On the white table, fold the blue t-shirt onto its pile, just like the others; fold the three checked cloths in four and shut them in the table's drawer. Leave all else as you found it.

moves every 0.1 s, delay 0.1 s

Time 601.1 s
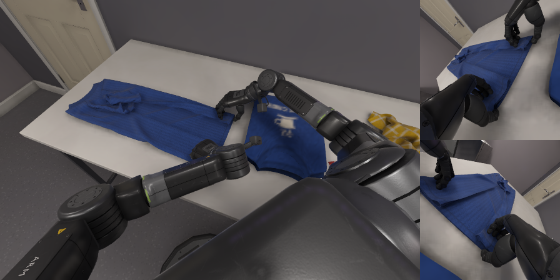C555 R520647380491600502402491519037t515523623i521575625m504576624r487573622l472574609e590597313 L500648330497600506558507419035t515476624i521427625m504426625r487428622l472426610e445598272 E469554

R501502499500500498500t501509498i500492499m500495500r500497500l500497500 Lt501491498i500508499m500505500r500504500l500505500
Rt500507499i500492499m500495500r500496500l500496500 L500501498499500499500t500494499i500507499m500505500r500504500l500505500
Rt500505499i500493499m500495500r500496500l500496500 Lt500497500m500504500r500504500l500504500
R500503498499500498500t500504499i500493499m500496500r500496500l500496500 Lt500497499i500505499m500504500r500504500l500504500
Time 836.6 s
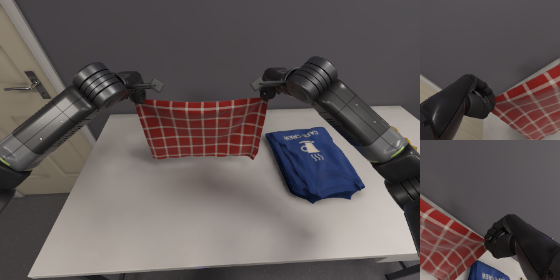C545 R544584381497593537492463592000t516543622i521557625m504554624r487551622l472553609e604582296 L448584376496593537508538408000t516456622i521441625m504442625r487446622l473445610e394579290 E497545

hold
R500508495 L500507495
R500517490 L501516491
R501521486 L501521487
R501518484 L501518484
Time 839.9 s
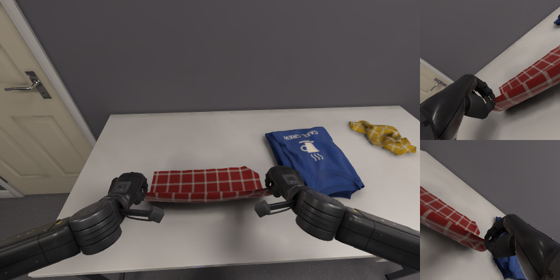C545 R547630328498596528495472596000t516543622i521557625m504554624r487551622l472553609e622595260 L450630323498596528505528404000t516456622i521441625m504442625r487446622l473445610e378595256 E497545

R500500501
hold
hold
L500500501
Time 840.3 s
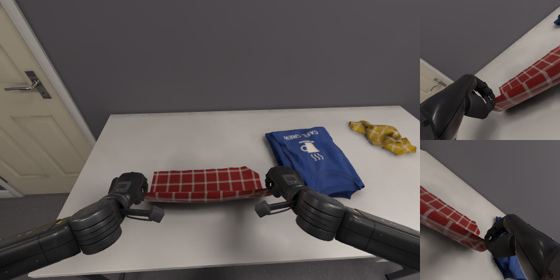C545 R547630328498596528495472596000t516543622i521557625m504554624r487551622l472553609e622595260 L450630323498596528505528404000t516456622i521441625m504442625r487446622l473445610e378595256 E497545

hold
hold
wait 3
B499500500
B490500500
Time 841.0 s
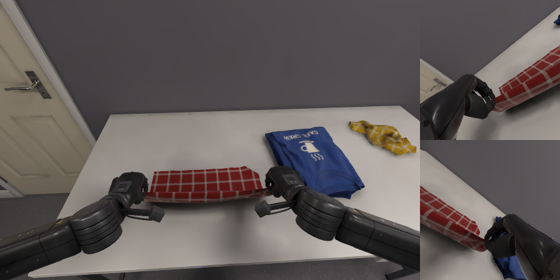C545 R547630328498596528495472596000t516543622i521557625m504554624r487551622l472553609e622595260 L450630323498596528505528404000t516456622i521441625m504442625r487446622l473445610e378596256 E497545

B476500501
B462500501
B455500501
B456500501
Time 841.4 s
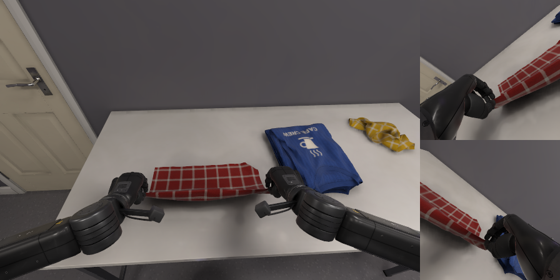C545 R547631326498596527495473596000t516543622i521557625m504554624r487551622l472553609e623595257 L450631322498596527505527404000t516456622i521441625m504442625r487446622l473445610e378595253 E497545

B465500501
B482500501
hold
hold
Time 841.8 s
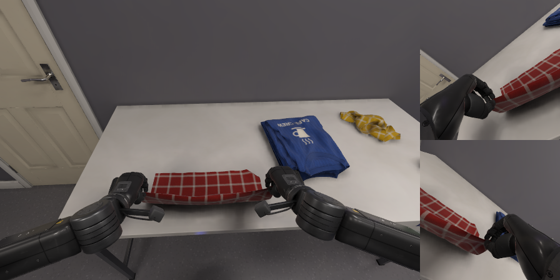C544 R547630330498596529495471596000t516543622i521557625m504554624r487551622l472553609e622596264 L450630325498596529505529404000t516456622i521441625m504442625r487446622l473445610e378596260 E497545

hold
hold
hold
hold
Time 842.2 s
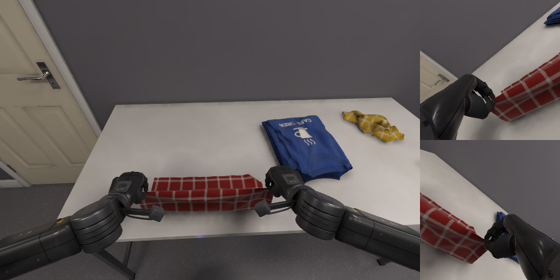C545 R547630327498596527495473596000t516543622i521557625m504554624r487551622l472553609e622595259 L450631323498596527505527404000t516456622i521441625m504442625r487446622l473445610e379595255 E497545

hold
hold
hold
hold
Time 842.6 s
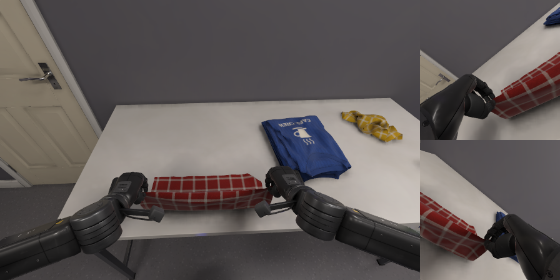C545 R547630328498596528495472596000t516543622i521557625m504554624r487551622l472553609e622595260 L450630323498596528505528404000t516456622i521441625m504442625r487446622l473445610e378596257 E497545

hold
hold
R500505503 L500505504
R501511506 L501510509
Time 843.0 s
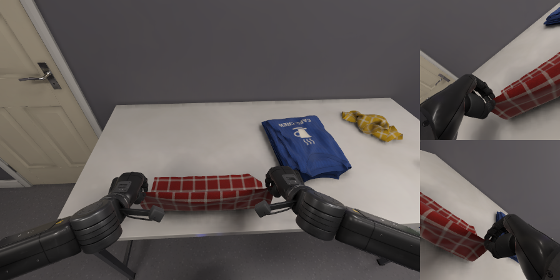C545 R547630328498596528495472596000t516543622i521557625m504554624r487551622l472553609e622595260 L450630323498596528505528404000t516456622i521441625m504442625r487446622l473445610e378596256 E497545

R501514508 L501514512
R500513509 L501513512
R500512511499501500500 L500512512499500500500
R500511512 L500512513
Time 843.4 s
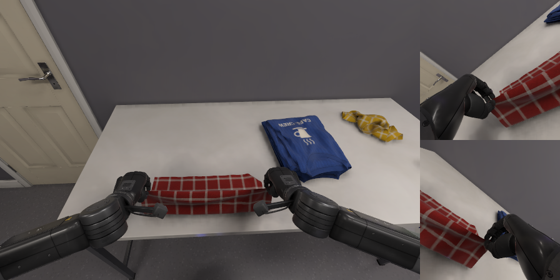C545 R547635331498596528495472596000t516543622i521557625m504554624r487551622l472553609e621597260 L451635327498596528505528404000t516456622i521441625m504442625r487446622l473445610e380598257 E497545

R500510513499500500500 L500511515499500499500
R499510514499500499500 L499510515499501499500
R499510515499500500500 L499509515498500500500
R499510515498500500500 L499509514
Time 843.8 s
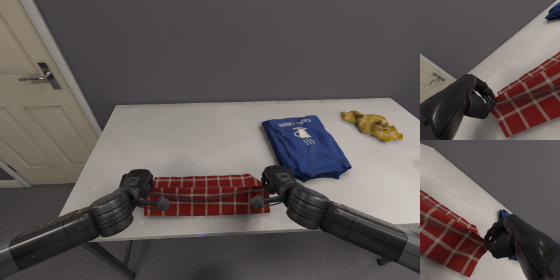C545 R547640336499597526495474596000t516543622i521557625m504554624r487551622l472553609e619600262 L451640333499597526505526404000t516456622i521441625m504442625r487446622l473445610e382599259 E497545

R499509514498500500500 L500509514498500500500
R499509514498500500500 L499509514
R499510514498500500500 L499510515498500500500
R499509515498500500500 L499510514498500500500
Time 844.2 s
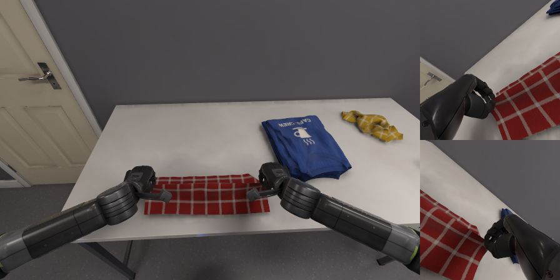C545 R547644342499597523496477597000t516543622i521557625m504554624r487551622l472553609e616602265 L450644339499597523504523403000t516456622i521441625m504442625r487446622l473445610e384600261 E497545

R500510514498500500500 L499510514498500500500e505499510
R500510514498500500500 L499510514498500500500
R500511513497500500500 L499511513497500499500
R499512512496500500500 L499512512496500499500
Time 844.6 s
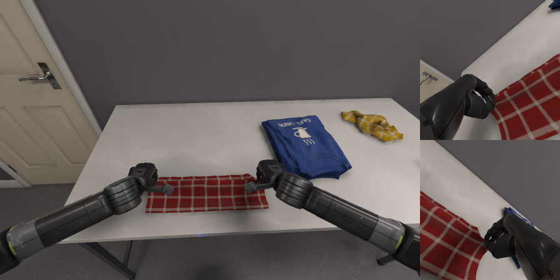C545 R547649348499598520495480598000t516543622i521557625m504554624r487551622l472553609e613603268 L450649345499598520505520402000t516456622i521441625m504442625r487446622l473445610e387601265 E497545

R499512511496500499500 L499512511496500500500
R499512509497500499500e494500510 L500512510496500500500
R500508505498500500500e497499506 L500508505
L500502501
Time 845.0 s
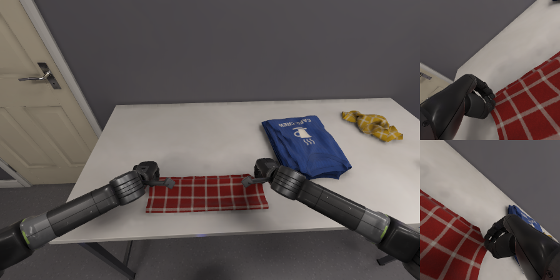C545 R546654352500599514495486599000t516543622i521557625m504554624r487551622l472553609e610604271 L450654349499599514505514401000t516456622i521441625m504442625r487446622l473445610e389602268 E497545

R500499499
hold
hold
hold
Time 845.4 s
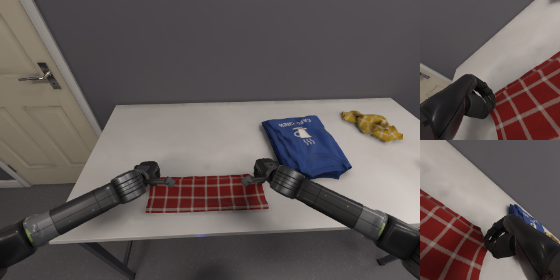C545 R546655353499599514495486599000t516543622i521557625m504554624r487551622l472553609e610604272 L450655350499599514505514401000t516456622i521441625m504442625r487446622l473445610e390602269 E497545

hold
hold
L499499498
hold
L500499499
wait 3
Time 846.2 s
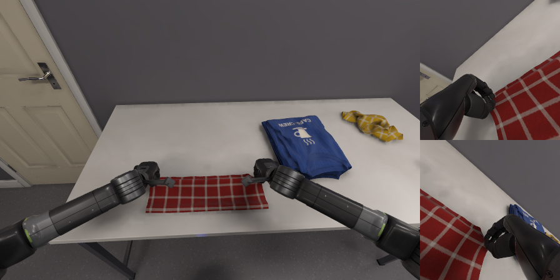C545 R546655353499599514495486599000t516543622i521557625m504554624r487551622l472553609e610604272 L450655349499599514505514401000t516456622i521441625m504442625r487446622l473445610e390602268 E497545

R500500497499500500500 L500501496499500500500
R500502494498500500500 L500502493498500500500
R500504492498500500500 L500504492498500500500
R501504493497500500500 L500504493498500500500
R501505494 L500505494498500500500
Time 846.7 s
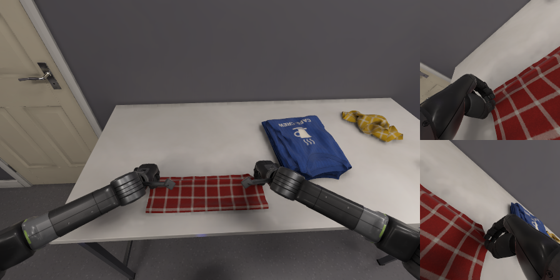C545 R546657351499599511495489599000t516543622i521557625m504554624r487551622l472553609e610604271 L450657347499599511505511401000t516456622i521441625m504442625r487446622l473445610e389602268 E497545

R500505495498500500500 L500505495497500500500
R500506495497500499500 L500506496497500500500
R500506496 L501506496498500500500
R500507497498500500500 L501507496498500500500
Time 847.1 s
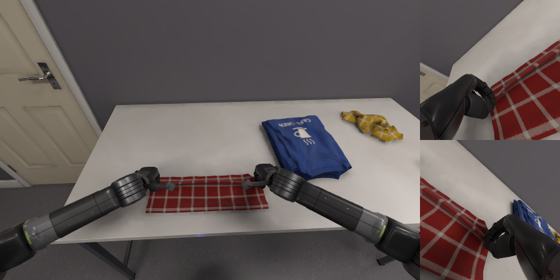C545 R546659349500600507495493600000t516543622i521557625m504554624r487551622l472553609e610605271 L450659345499600507505507400000t516456622i521441625m504442625r487446622l473445610e390602268 E497545

R500507496498500500500 L500507496498500500500
R500503497498500500500
L500501498499500500500
hold
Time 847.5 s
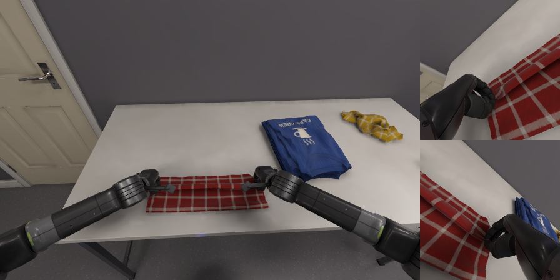C545 R546661348500600505495495600000t516543622i521557625m504554624r487551622l472553609e609605271 L450661344499600505505505400000t516456622i521442625m504442625r487446622l473445610e390603267 E497545

L500499500
hold
R500500501 L500499501
R500499504 L500499504
R500499506 L500499506
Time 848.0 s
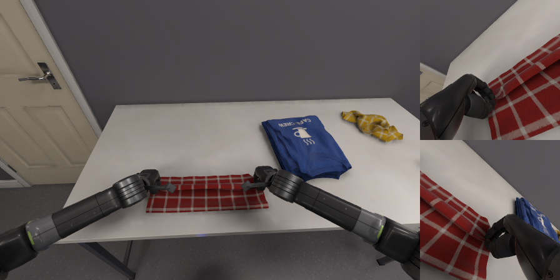C545 R547661348500600505495495600000t516543622i521557625m504554624r487551622l472553609e609605271 L450662345499600505505505400000t516456622i521442625m504442625r487446622l473445610e390603268 E497545

R500500507 L499500507
R499502507499500500500 L499501506499500500500
R499503506497500500500 L500502506497500499500
R500503504497500500500 L500502504
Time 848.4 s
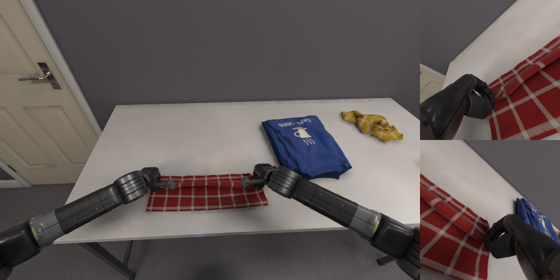C545 R546662351500600504495496600000t516543622i521556625m504554624r487551622l472553609e608605273 L450662347500600504505504400000t516456622i521441625m504442625r487446622l473445610e391603269 E497545

L500501502498500500500
hold
hold
hold
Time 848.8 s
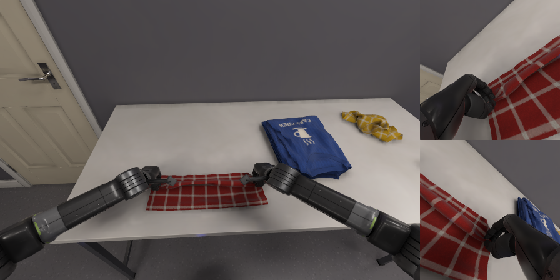C545 R546662352500600502495498600000t516543622i521556625m504554624r487551622l472553609e607605274 L450662348500600501505501400000t516456622i521441625m504443625r487446622l473445610e392603271 E497545

R500502501 L499501501
R500502502t500506498i499494498m501500500r500501500l500501500 L499501502
R500502503t500498500i500499499m500503500r500505500l500505500 L500501503t500496499i500505498m500502499r500499500l500499500
R500502503t499492502i500502500m500505501r500508500 L500500504t499505501i500500499m500499500r500494500l500494500
R500502503t499489502i500505500m500507501r500508500l500507500 L500500504t499511502i500498500m500496500r500492500l500492500
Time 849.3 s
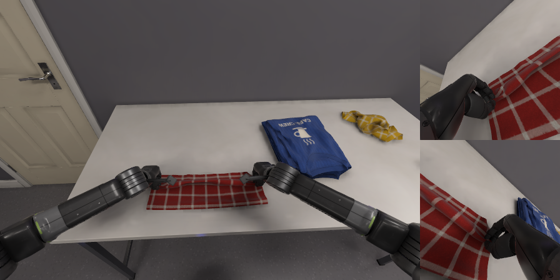C545 R546662353500600502495498600000t516542622i521557625m504556624r487554622l472556609e607605275 L450662349500600501505501400000t516456622i521441625m504442625r487446622l473444610e393603271 E497545

R500501503t499490502m500504501l500506500 L499501504t499512503i500497501m500496501
R500499503t500489501i500508501m500506501r500506500l500507500 L499500503t499511502i500495501m500493501r500494500l500494500
R500500502m500504501r500503500l500504500 L499499502t500505501
R500500502t500489500i500510500m500507500r500505500l500506500 L500500502t500504500i500493500m499492501r500495500l500495500
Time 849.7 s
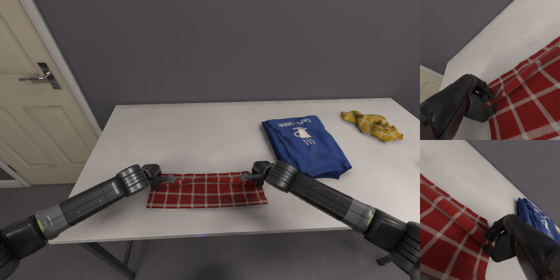C545 R546662354500600502495498600017t515530624i521562625m504563625r487563622l472564609e606605275 L450662351500600501505501400016t515469624i521438625m504438625r487437622l473435610e393603272 E497545

R500500503t500493500i500507500m500504500r500502500l500503500 L500500503t500502500i500495500r500498500l500498500
R500500503t500491500i500510500m500507500r500505500l500505500 L500500503t500505500i500492500m499492501r500496500l500496500
R500500503t500493500i500509500m500506500r500505500l500505500 L500499503t500503500i500495500m500494501r500498500l500498500
R500500503t500493500i500510501m500507500r500505500l500505500 L500499503t500506500i500493500m500492500r500495500l500495500
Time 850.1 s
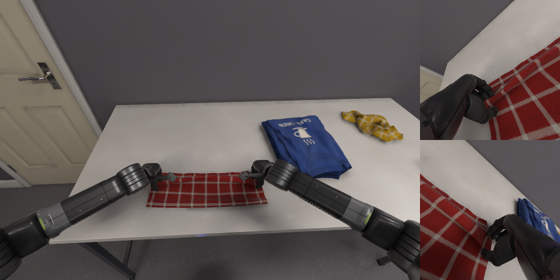C545 R546662355500600502495498600033t515522624i521570625m504569625r487567622l472570610e605605276 L450663352500600501505501400027t515473624i521431625m503430625r487432622l473430610e394603272 E497545

R500500503t500493500i500510501m500506500r500505500l500505500 L500499503i500498500r500497500
R500500503m500501500r500504500 L500499503t500505500i500498500m500493500r500495500l500495500
R500500502t500499500i500504500r500501500l500501500 L500499503t500504500
R500500501t501510500i500496500m500497500r500497500l500496500 Lm501498500
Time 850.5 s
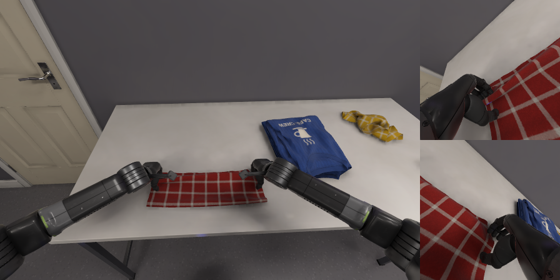C545 R546662357500600502495498600046t515515624i521578625m504575625r487573622l472575610e605605277 L450663353500600501505501400038t515478624i521427625m504423625r487427622l473425610e394603273 E497545

Rt501516498i500492499m500496499r500496500 Lt500501500m501501500
Rt501519497i500490499m500496499 Lt500498500m500498500r500502500
Rt500512497m500496499r500498500l500498500 Lt501493500i500503500m500501500r500503500l500503500
Rt499490502i500503501m500502501r500504500l500505500 Lt501488498i500505499m500503499
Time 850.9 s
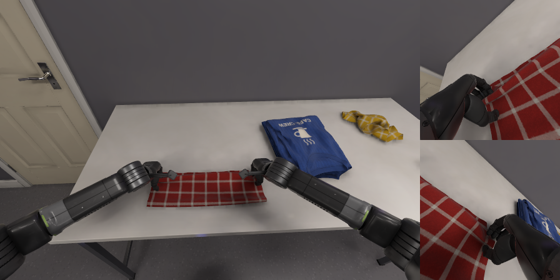C545 R546662357500600502495498600022t516533622i521569624m504570624r487570622l472571610e605605277 L450663354500600501505501400040t515479624i521426625m504422625r487427622l473424610e395603273 E497545

Lt501487497i500507499m500505499r500502500
Ri500506501 Lt500492498r500503500l500503500
Ri500505501 Lt499511502i500495501m500502501r500497500l500497500
Rt500497500i501505501m500501500
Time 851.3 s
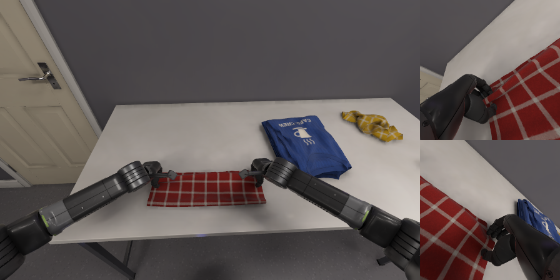C545 R546662357500600502495498600035t515522624i521572625m504573625r487574622l472576610e605605277 L450663354500600501505501400021t516466622i521433624m504426624r487430622l472428610e395603273 E497545

Rt500497500 Li500495501
hold
hold
Ri500503500 L500500500t500503500i500498500m500499500r500499500l500499500
L500500501
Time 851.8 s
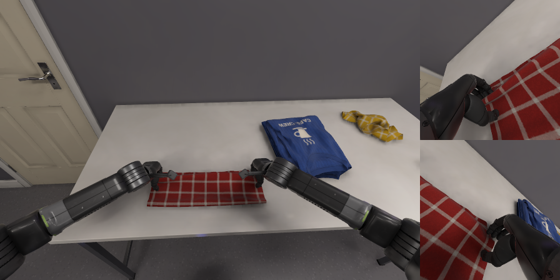C545 R546662357500600502495498600039t515520624i521574626m504573626r487574622l472576610e605605277 L450662354500600501505501400037t515479625i521427626m504427625r487426622l472424610e395603273 E497545

L500500502t500504500i500496500m500496500r500497500l500497500
L500501502t501503500i500498500m500497500r500498500l500498500
L499501502t501507500i500494500m500493500r500495500l500495500
L500500502t501505500i500496500m500496500r500498500l500498500
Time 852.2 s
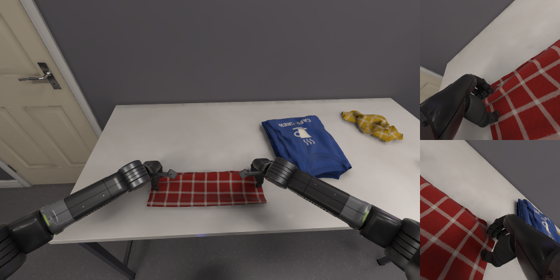C545 R546662357500600502495498600039t515520624i521574625m504573626r487574622l472576610e605605277 L450663355500600501505501400043t515482624i521425625m504424625r487424622l472422610e395603274 E497545

L500500503t501508500i500492500m500492500r500495500l500495499
Ri499501501 Lt500506500i500495500m500495500r500498500l500498499
L500500502t500509500i500491500m499492500r500494500l500495500
L500500502l500496500
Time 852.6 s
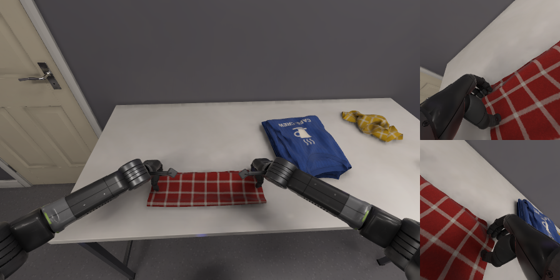C545 R546662357500600502495498600039t515520624i521574626m504573625r487574622l472576610e605605277 L449663356500600501505501400057t515489624i521418625m504416625r487419622l472417609e395603274 E497545

Rt501499501 Lt500506499i500494499m500495500
Rt500500501i500501500 Lt500501500m500498500r500501500l500501500
Rt500501500 Lt500491500i500504500m500503500r500504500l500503500
Lt501484500i500509501m500505500
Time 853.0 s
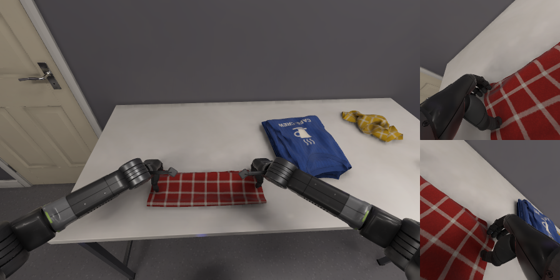C545 R546662357500600502495498600039t515520625i520573626m504573625r487574622l472576610e605605277 L449663356500600501505501400068t515494624i521411625m504412625r487416622l472414609e396603275 E497545

Lt501481499i500510501m500506500
R500500500t500499500i501503500m500501500r500502500l501501500 Lt501489499i500507500m500505500r500503500l500503500
R500493500t500498500i501504499m500502500l501502500 L500493500501500500500i500505500m500505500r500505500l500506500e497495502
R501485501501500500500l500501500 L500484500i500504499m500505500r500507500l500507500
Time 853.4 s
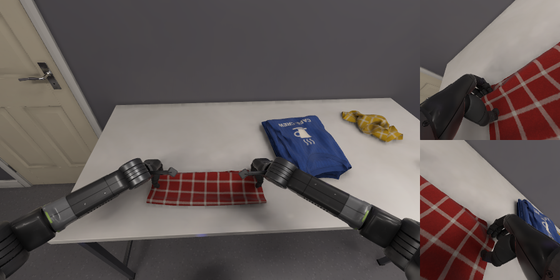C545 R546662357500600502495498600039t515520625i521574626m504574626r487575622l472577610e605605277 L450663356500600501505501400042t516476623i521421625m504419625r487420622l472418609e396603275 E497545

R501479502t500496500i500506500m500504500r500503500l500503500 L500478501502500500500t499509501i500499500m500501500r500499500l500499500
R501478502502500500500t500498500i500501500m500502500r500502500l500502500 L500477500502500500500t499515501i500493500m500495500r500492500l501492500
R501481501t500495500i500503500m500505500r500506500l500506500 L499481500502500500500
R501489501 L499488500l500495500
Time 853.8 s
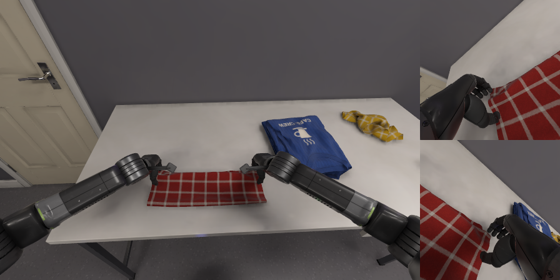C545 R546655358500600504495496600047t515517625i521579625m504577626r487577622l473580610e606603278 L449655357500600504505504400053t515487624i521419625m504418625r487418622l473416609e394600275 E497545

Rr500503500 Li500498500
hold
R500499499
R500495498501499500500t500501500i500499500m500499500r500499500l500498500 L499495497501501500500t500499500r500502500l500503500
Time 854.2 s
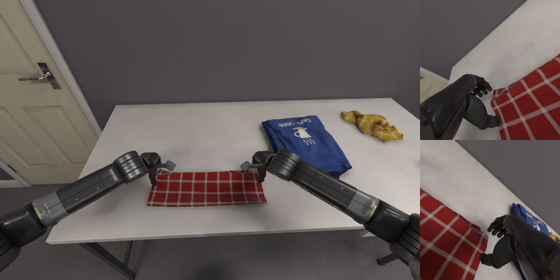C545 R547653358500600504495496600053t515513625i521581625m504581626r487582622l472584610e606603278 L449653357500600504505504400060t515491624i521416625m504416625r487416622l472413609e393599275 E497545

R502482493503497500500 L497482492503503500500t500494500i500503500m500501500
R504469489506495501500r500498500 L494469487506505500500t500497500m500503500r500503500
R506462485507494501500i500499500m500499500 L492462483507507500500t500498500i500501500m500501500r500503500l500502500
R507464483507493501500t500502500i500497500m500498500r500498500l500499500 L491464480507508500500t500493500i500504500m500502500r500504500l500503500
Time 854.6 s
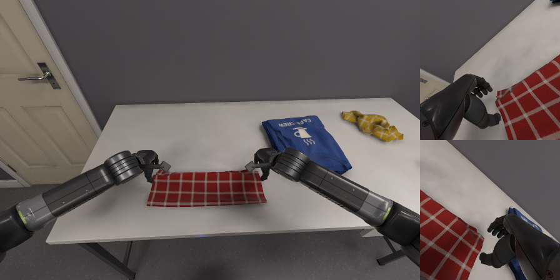C545 R548645356499600509490490599051t515514625i521580625m504580626r487580622l472582610e610600276 L448645354500600510500510400054t515487624i521418625m504418625r487418622l472416609e389597272 E497545

R510466481505491501500t501505499 L489467477505509500500t500497500i500504500m500504500l500503500
R512469480504489501500t500502500m500497500r500498500 L487470475503511500500t500496500i500503500m500502500r500503500l500503500
R514470478503488501500t500503500i500498500l500498500 L486471473503512499500t500499500i500502500m500502500
R514472477503488501500t500507499i499496500m500497499r500497500l500497500 L486472472503512499500i500501500r500502500l500502500
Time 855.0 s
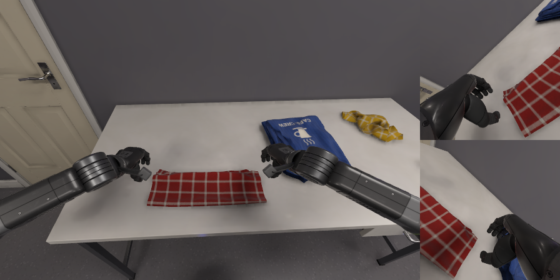C545 R552632349496599517477483596045t515517624i521578625m504577626r487578622l472581610e620592269 L443632345502599517486517402047t515483624i521422625m504421625r487422622l472420609e378589264 E497545

R515473476502488501500t500501500i500499500m500499500r500498500 L486473471503511499500t500495500i500504500m500502500
R514475478502489501500t500506500i500497500m500497500 L486474474502510499500t500499500i500502500m500502500
R509484486t500497500i500501500m500500501 L491484483501507500500t500497500i500502500
R503493495501497500500t500497500m500501500 L497493494t500502500m500502500
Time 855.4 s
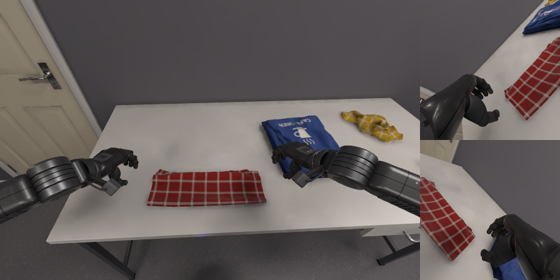C545 R557621340492598519463479591037t515522624i521574625m504575625r487576622l472578610e631578260 L438621335506598520472521406042t515480624i521424625m504423625r487424622l472422609e369577252 E497545

Ri500501500m500501500
hold
hold
hold
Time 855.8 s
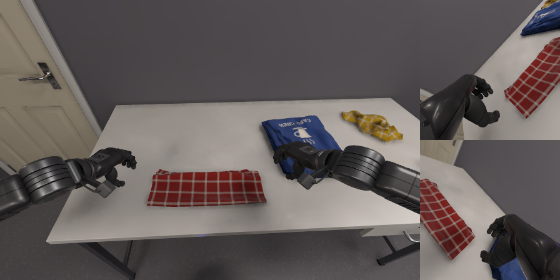C545 R557621340492598519462479590042t515518624i521576625m504576626r487576622l472578610e632575258 L438621334506598520471521407042t515482624i521425625m504424625r487424622l472422609e367575250 E497545

hold
B500497500
B500493500
B500488500
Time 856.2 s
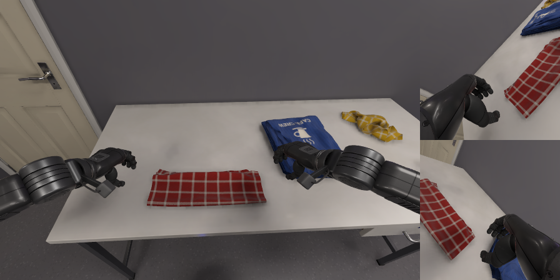C545 R558621340492598520462479590042t515518624i521575625m504576626r487576622l472578610e632575258 L438621334506598520471521407042t515482624i521425625m504424625r487424622l472422609e368575250 E497545

L502499500500500500500 B500484500
B501478500
R502500500 B501474500
B501469500
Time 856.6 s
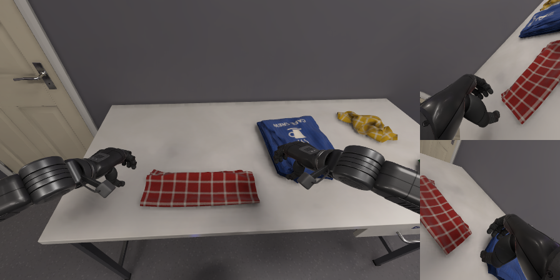C545 R558621340492598520462479590042t515518624i521575625m504576626r487576622l472578610e631575258 L438621334506598520471521407042t515482624i521425625m504424625r487424622l472422609e367575250 E497545

B500465500
B500461500
B501457500
B501453500
